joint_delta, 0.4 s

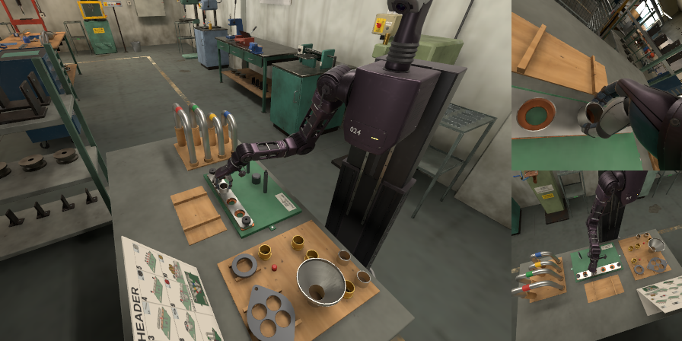R joints -11 20 23 100 6 -63 26, 363 -434 47, -2 -3 -100, 75 -66 1, 35, tips 13 14 105, 20 61 105, 5 61 105, -9 36 47, -18 35 43. Torso joints 762. Base. Camera 785 266 741, -53 -60 -60, -76 65 1

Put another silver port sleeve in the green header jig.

R494501508487525525496485t501513498i499494499m500493498r500500500l500500500 B500500500
